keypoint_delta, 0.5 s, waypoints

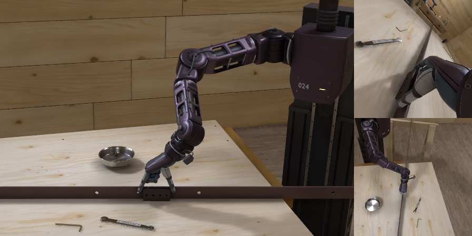R -44 846 1510, 0 100 0, -100 0 -1, 61, tips 13 -11 103, 12 89 104, 6 36 62, -8 34 55, -18 33 50. Camera 886, 1 38 93, 100 -2 0

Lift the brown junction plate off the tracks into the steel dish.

R500500500478500499522500500t500514503i501483503m500500498r500500498l500500498
